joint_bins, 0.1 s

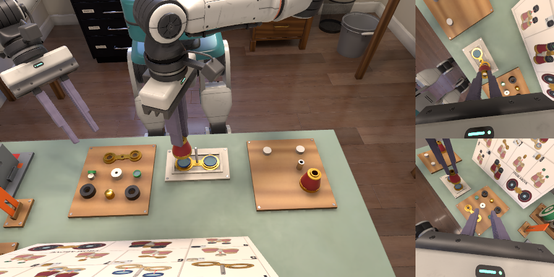R joints 18 48 -12 129 -120 84 4, 464 -209 117, 49 38 -79, 62 -79 0, 35. L joints 83 7 -79 74 -99 98 130, 497 -5 111, 0 0 -100, 90 -44 0, 18. Torso joints 340. Base. Camera 890 24 559, -64 5 -76, 11 99 -3

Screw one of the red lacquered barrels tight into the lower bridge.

128 128 128 128 128 128 128 70 126 128 126 128 126 125 127 0 128 128 128 128
